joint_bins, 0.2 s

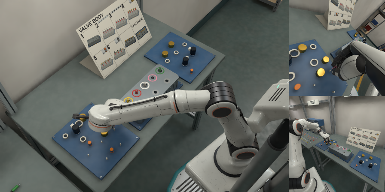R joints -52 21 88 -66 100 83, 505 351 71, 0 1 -100, 59 -81 -1, 2, tips 22 54 177, 34 78 178, 9 76 178, -14 58 83, -31 58 75. Torso joints 387. Base. Camera -111 679 1224, 45 -38 -81, -64 -77 0

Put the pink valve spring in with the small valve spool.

128 128 128 128 128 128 0 128 128 128 128 128 128 128 128 128 128 129 127 128 128 128 128 128 128 128
